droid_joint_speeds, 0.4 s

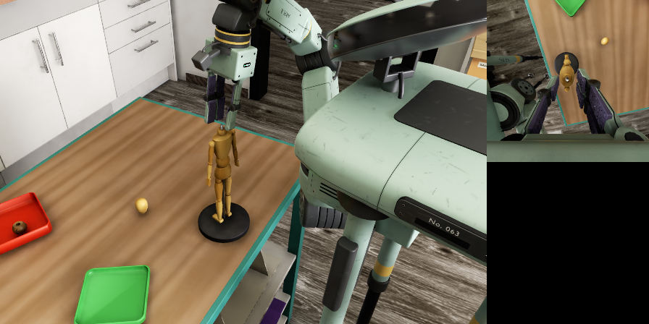R joints 52 120 -31 110 -34 113 4, 430 105 304, 3 16 -99, 100 -2 2, 31. Torso joints 598. Base. Camera -57 606 741, 51 -60 -62, -75 -66 1

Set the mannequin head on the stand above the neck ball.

[-0.08, 0.18, -0.24, -0.05, -0.20, -0.32, 0.20, 0.59, 0.000, 0.000, 0.000, 0.000]
